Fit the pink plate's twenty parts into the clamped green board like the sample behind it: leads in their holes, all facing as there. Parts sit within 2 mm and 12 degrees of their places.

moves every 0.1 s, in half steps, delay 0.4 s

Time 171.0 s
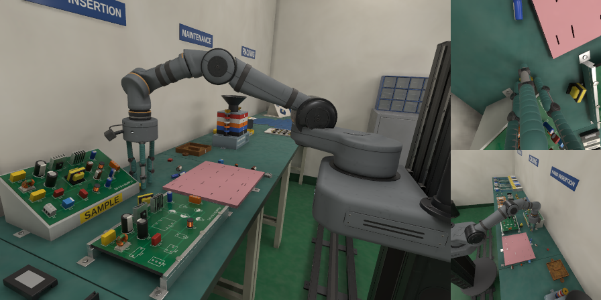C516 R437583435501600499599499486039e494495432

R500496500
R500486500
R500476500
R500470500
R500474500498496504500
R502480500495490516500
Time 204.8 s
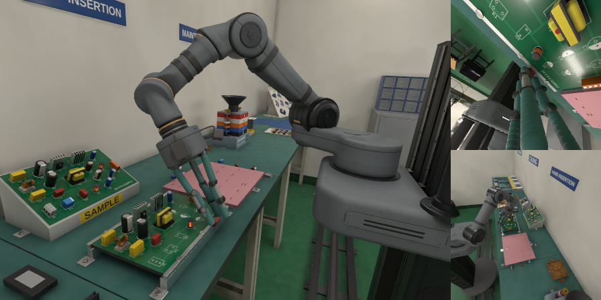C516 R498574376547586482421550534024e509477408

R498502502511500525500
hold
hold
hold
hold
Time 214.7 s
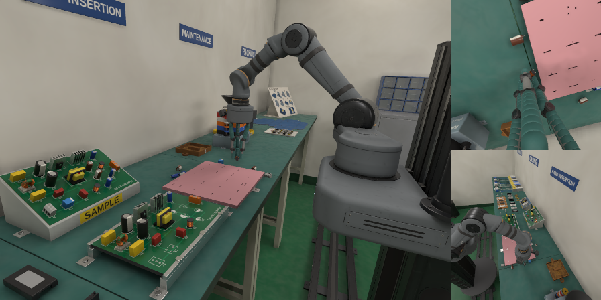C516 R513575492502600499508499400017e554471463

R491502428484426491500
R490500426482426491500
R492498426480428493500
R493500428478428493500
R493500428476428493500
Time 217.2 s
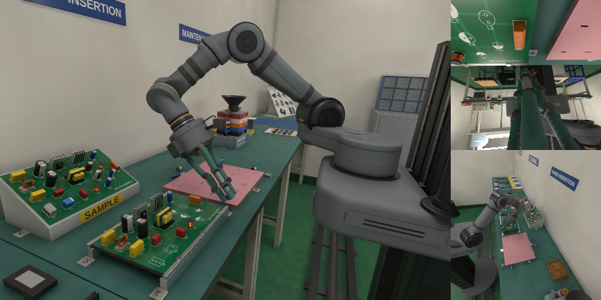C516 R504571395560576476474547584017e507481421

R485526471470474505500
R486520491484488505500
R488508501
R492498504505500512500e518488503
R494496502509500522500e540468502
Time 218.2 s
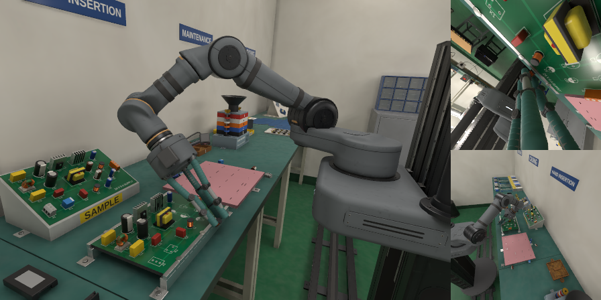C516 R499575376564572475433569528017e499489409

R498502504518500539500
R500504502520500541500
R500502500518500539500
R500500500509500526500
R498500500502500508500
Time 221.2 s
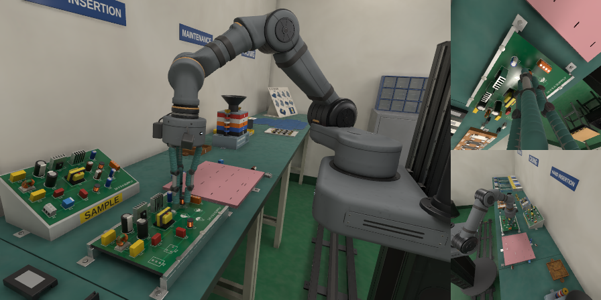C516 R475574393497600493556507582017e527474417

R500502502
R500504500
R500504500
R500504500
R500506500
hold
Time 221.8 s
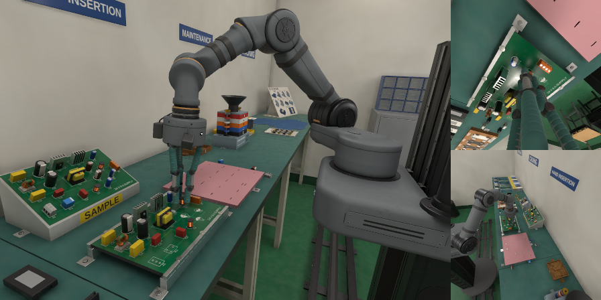C516 R475574394496600493556508582017e527474417

hold
R500502500
R500498500500502500500
R500500500
R502502500
R500504498
R500506500
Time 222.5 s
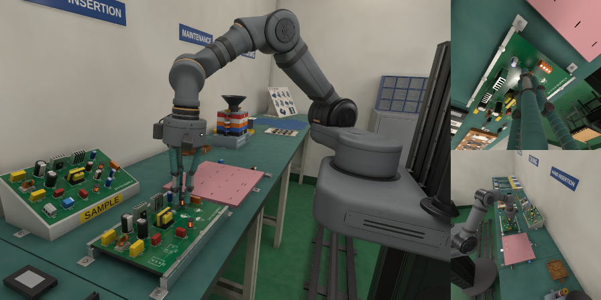C516 R475574394496600493556508582017e527474417

hold
hold
R500502498
R500498498e504506500
R502500498
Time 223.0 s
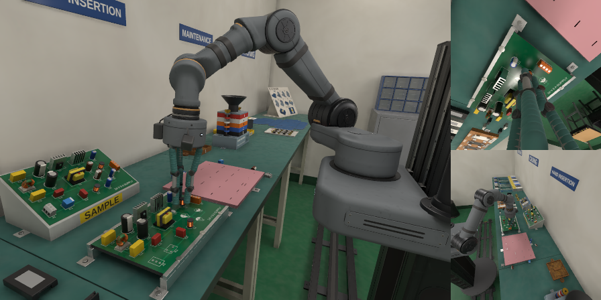C516 R475574394496600494557508582017e527474417

R502502500
R500504500
R498506500
hold
hold
R498502500500496500500
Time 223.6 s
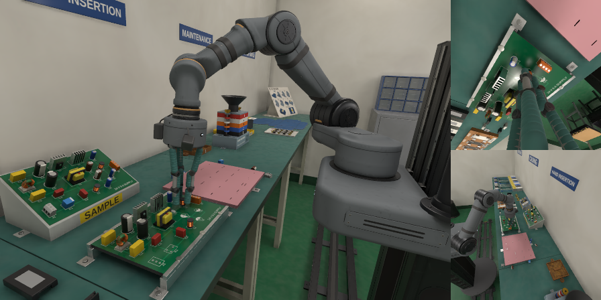C516 R475574393496600493557508582017e528475417

R498498500500494500500
R498500500500496500500
R500502500
R500504500
R500504500
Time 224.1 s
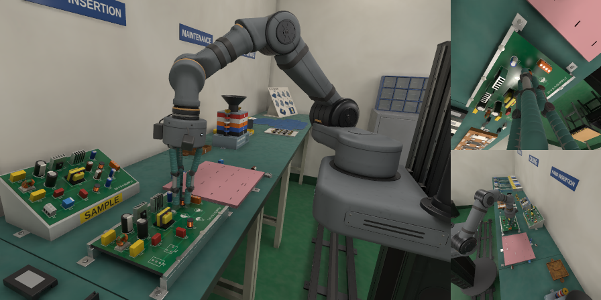C516 R475574393496600493555507583017e527475417

R500504500
hold
hold
hold
R500502500
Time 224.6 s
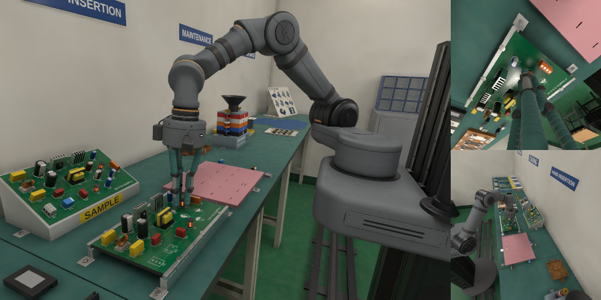C516 R475575393497600493554507584017e527475417

R500504500500500500510
R500504500500500500505
hold
R500500500
hold
R500490500
R500482502
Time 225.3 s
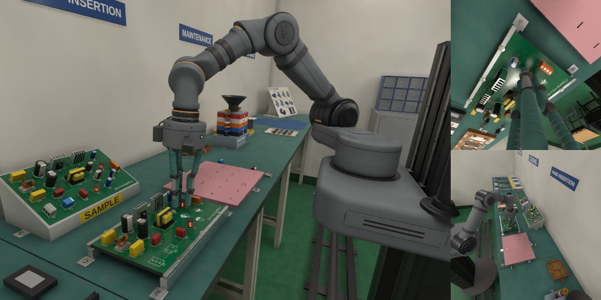C516 R475576393497600493554507584022e527475417

R498470506500498500500
R497464516500496500508
R488468549502492500500
R480480585504488498500
R475492605502484498500
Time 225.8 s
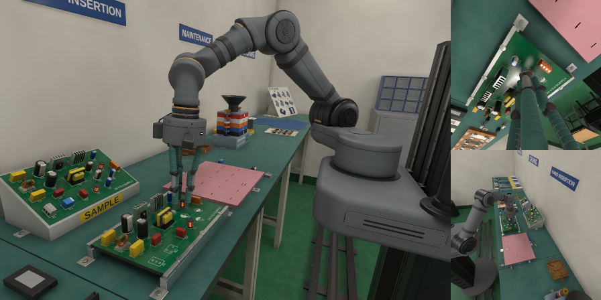C516 R475573394496600493554507584022e528474417

R473500611502484500500
R473500611504484500500
R475500609504482500500
R473502609504482500500
R473500611504484500500
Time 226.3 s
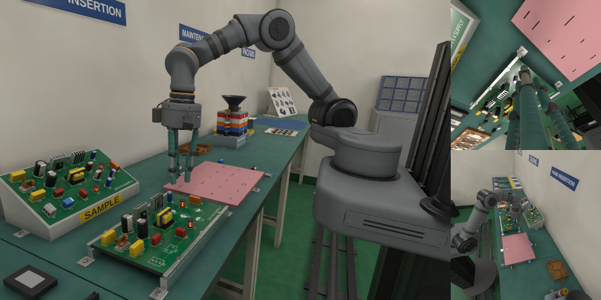C516 R470567413498600494545506589030e527472425

R473500611506484498500e470530547
R473500609504482500500
R475502609504482500500
R475502609504484500500
R475508601504484500500
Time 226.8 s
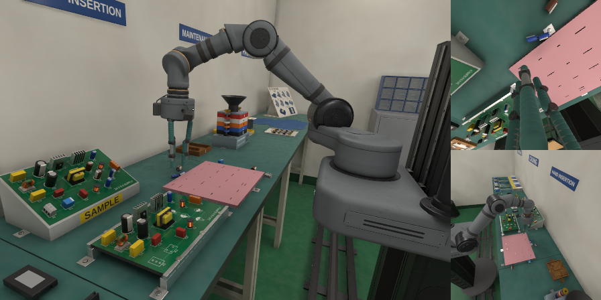C516 R462567443499600496531504595030e520476439

R478518589504486500500
R487532557504492500500
R493538524
R496524506
hold
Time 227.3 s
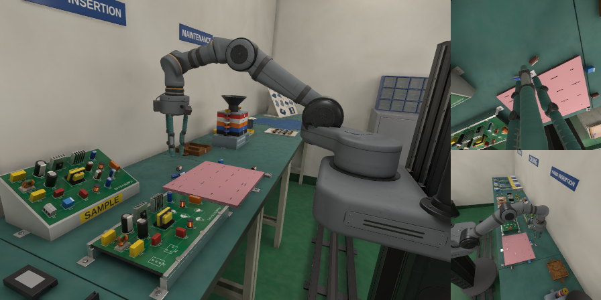C516 R455568471501600498515502599030e511485452

hold
R506508492
R513518483
R519528477500502500500
R519532477
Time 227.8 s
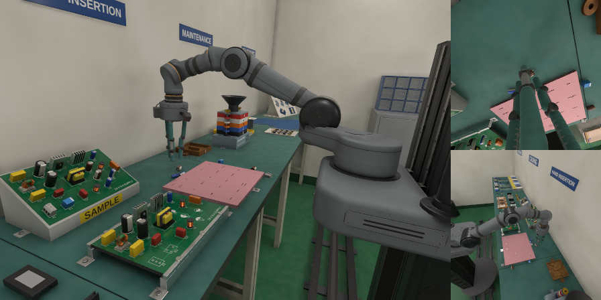C516 R454574476501600499513501599030e507491456

R511532485500502500500
R504528494
R502520498
R500510500
hold
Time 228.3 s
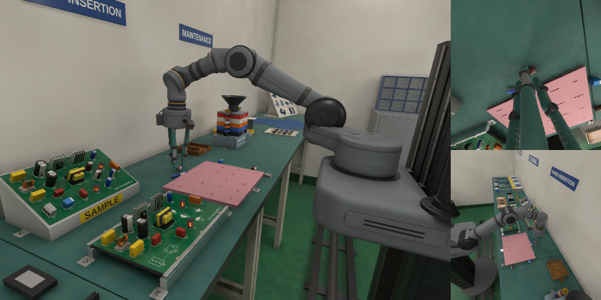C516 R458581472501600500514500599030e511490454

hold
hold
R500500500500500500486
hold
hold
hold
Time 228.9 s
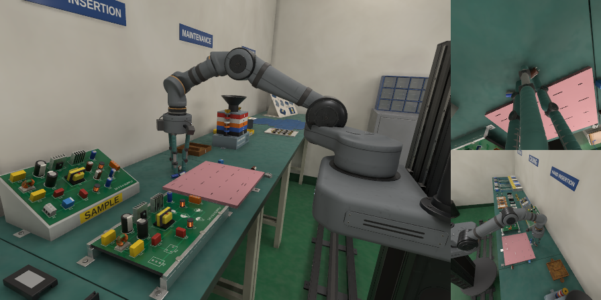C516 R458584471501600500515500599030e510491455

hold
hold
hold
R500500500500500500507
hold
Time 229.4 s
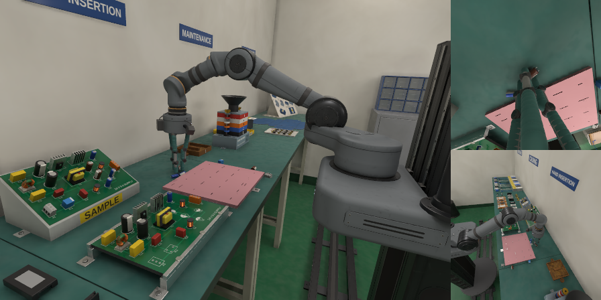C516 R458584471501600500515500599019e510491455

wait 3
R500494500
R500484500
R502468500e510488498
R502452498500498500500e512482495
R509438482498492496500
R518438459496484490500
R533460428491474482500
R543486402487464479500
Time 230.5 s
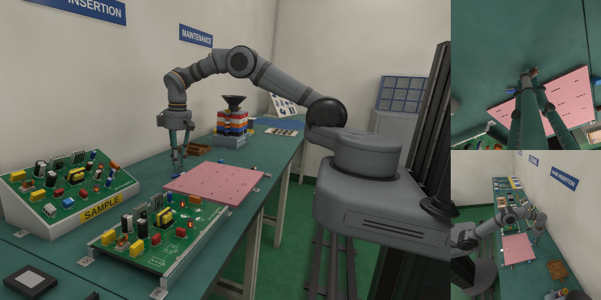C516 R458579471501600500514500599019e511490454

R549500390485460477500
R551502387483458477500
R551500389481458477500
R551500387479460477500
R551500389477462479500
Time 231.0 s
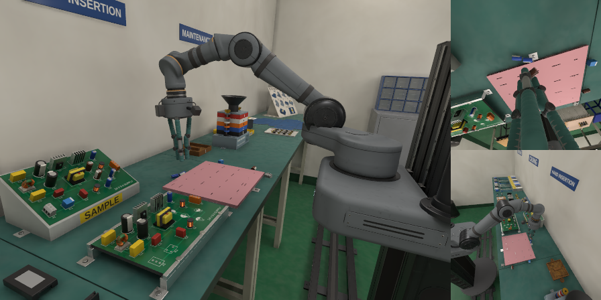C516 R466569455513599494492507599019e513482448

R549500390473462481500
R549500390471462481500e484514459
R549500390471462481500
R549500392471464483500
R549498392469466483500
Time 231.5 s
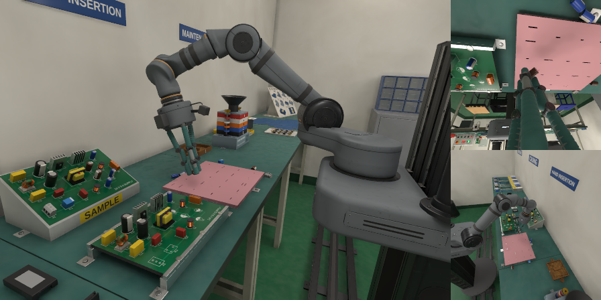C516 R480568425536592486460529587019e509479435

R551498391467468486500
R549500394465470486500
R543504400465472486500
R534512410467474488500
R513526445478484493500
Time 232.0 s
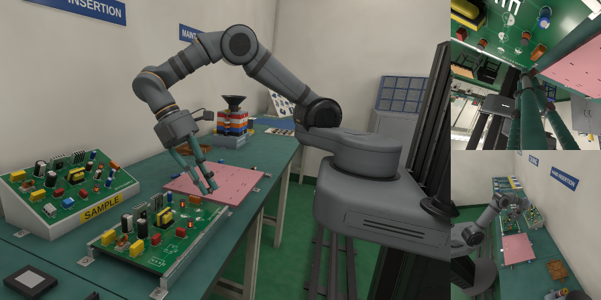C516 R494568396556580478441557558019e505482422

R493536482490494498500
R486526503496500500500
R486510505500502502500
R490498504505502512500
R492494504509500522500
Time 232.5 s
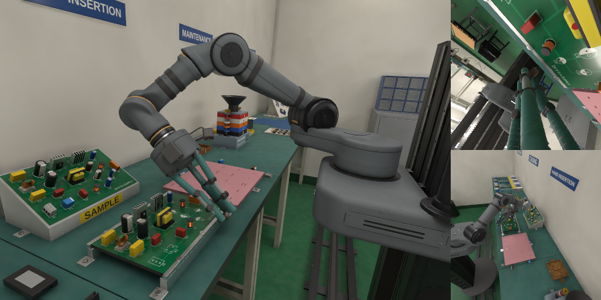C516 R502572374570567473439575527019e499489409

R494492504513500529500
R494494504516500531500
R494496502516500535500e570454499
R496498502516500537500
R496500502516500539500
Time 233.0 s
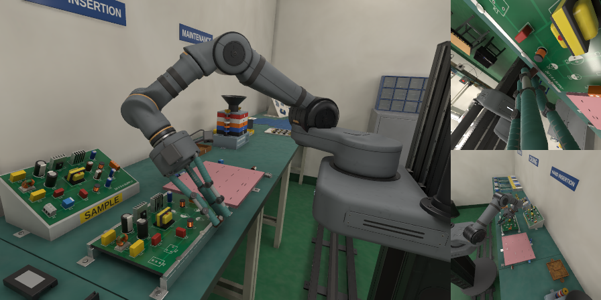C516 R500573375562574475432567530019e500488409

R498502502518500539500
R498502502520500541500
R498502502518500539500
R498502500511498525500
hold
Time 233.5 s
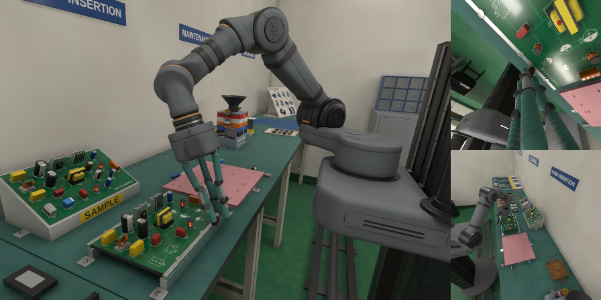C516 R499573376532594488414534537019e519475409

R496500500500500500500
hold
hold
hold
R502498500
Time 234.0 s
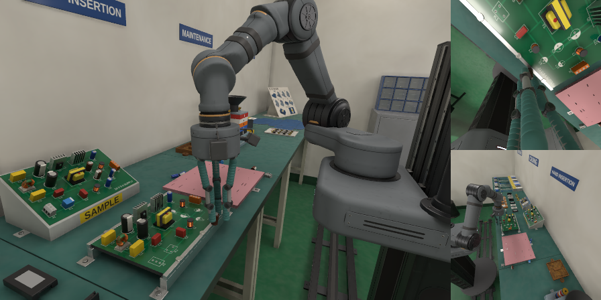C516 R499573376509600498408509539019e533468407

R502494500
R492484504500502498500
R473478511498506496500
R441482525496512494500
R414488536496518490500
R402494541496522490500
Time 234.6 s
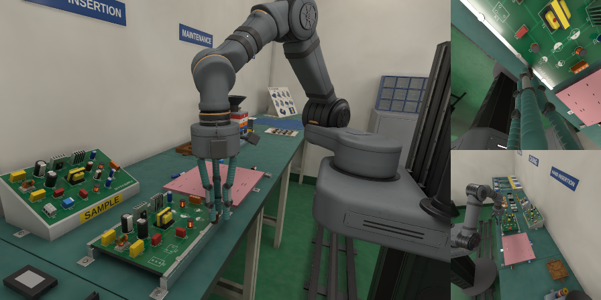C516 R499572376509600498409509539019e534468407

R404500539496520492500e421540516
R431512529498514494500e438540511
R461524518500508498500e464532506
R484518505500504500500
R498506500
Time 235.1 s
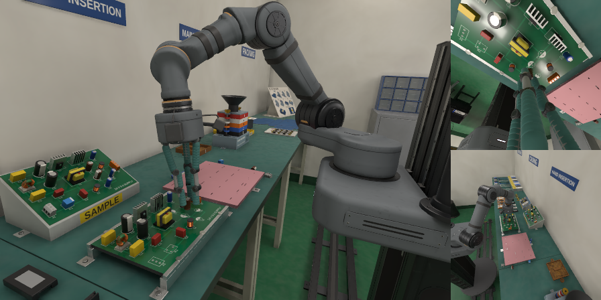C516 R480569384516598492416518552019e520472411

hold
R500500500
hold
hold
R500502500
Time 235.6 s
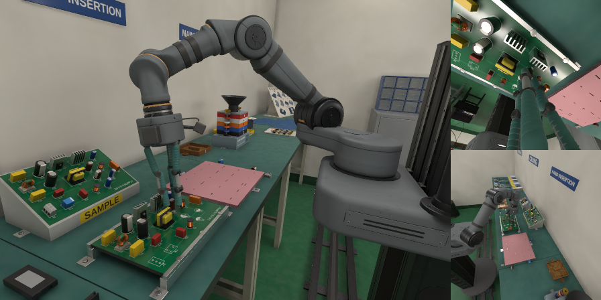C516 R472572387518598490420521556019e511479412

R500504500
R500506498
hold
R500506500
hold
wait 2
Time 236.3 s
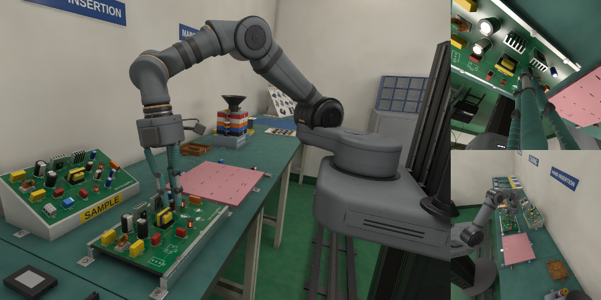C516 R472572387518598490420521556019e510479412

R500502500
R500504500500500500510
R500504500500500500506
hold
hold
hold
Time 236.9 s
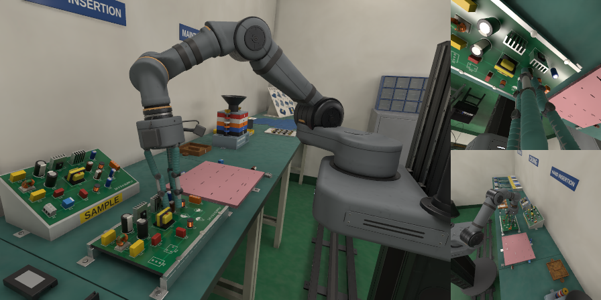C516 R472573387518598490420520556019e510479412

R500490500
R502480502500500500507
R511472512
R521470525502500502500
R545478552
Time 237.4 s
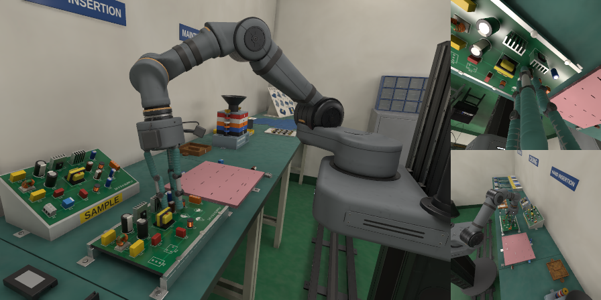C516 R472574386518598490420520556025e510480412

R568492575502502504500
R580498588502502506500
R582498590504502504500
R580500590504502504500
R580500590504502504500
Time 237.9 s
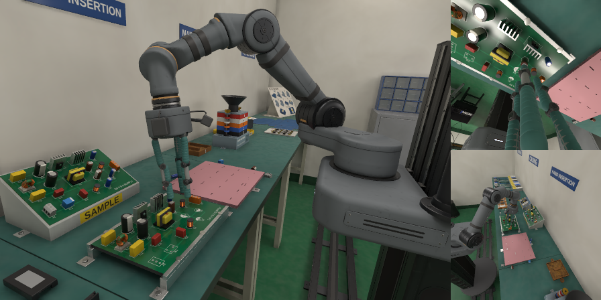C516 R477568392517598491420519556032e517474416

R580500590504502504500
R582500590504502504500
R580500590504502504500
R581498592504502502500e576488530
R581500592506502502500
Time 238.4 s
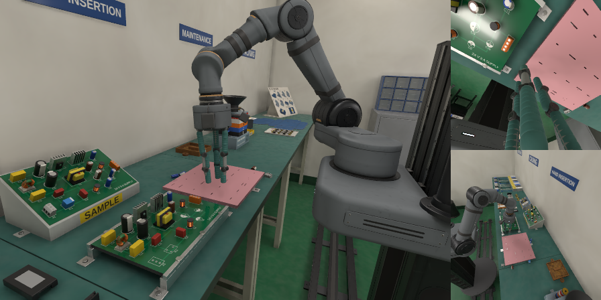C516 R498568417511599493420513559032e540464430

R580500590506502504500
R580500590504502504500
R578502590504502504500
R574510585504502504500
R565520571504502504500
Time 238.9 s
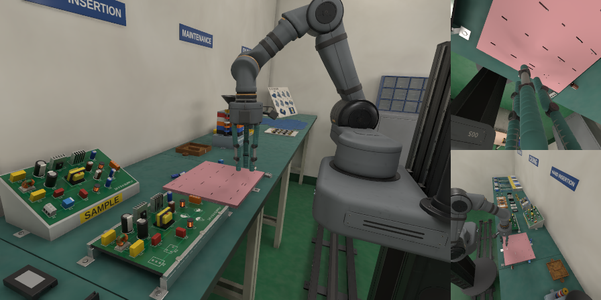C516 R520568442506600496421507560032e563458439

R540534544
R517542519
R500528506
hold
R500500500
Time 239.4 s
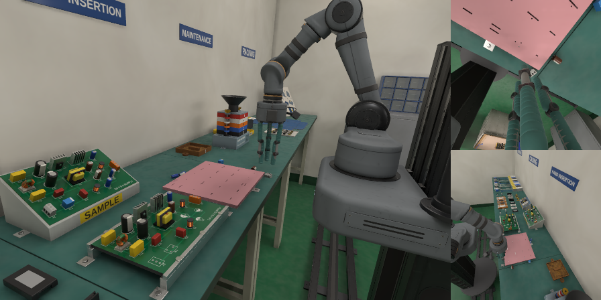C516 R540570465501600499421502562032e578457445

R500500498502500500500
hold
hold
R508514502
R516528503
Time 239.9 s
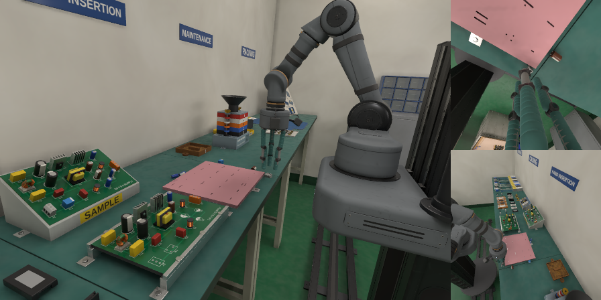C516 R542576468501600499421501562032e576458447

R514536503
R508534502
R502524500
R500512500
hold
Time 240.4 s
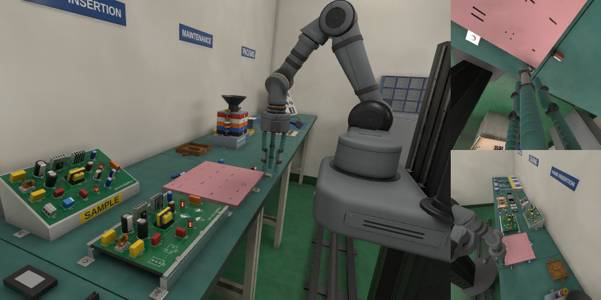C516 R544579468501600500421501562032e575459448

hold
R500500500500500500489
hold
hold
hold
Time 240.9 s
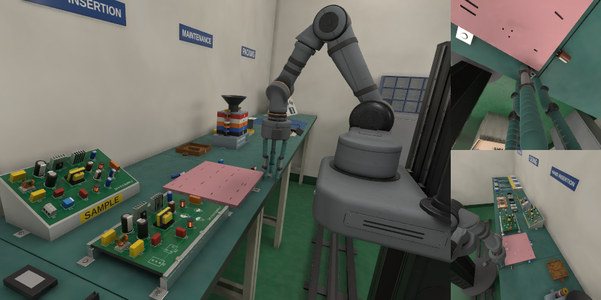C516 R545584468501600500421501562032e573462450

hold
hold
R500494500500500500507
R500486498500498500500
R492476490500490500500
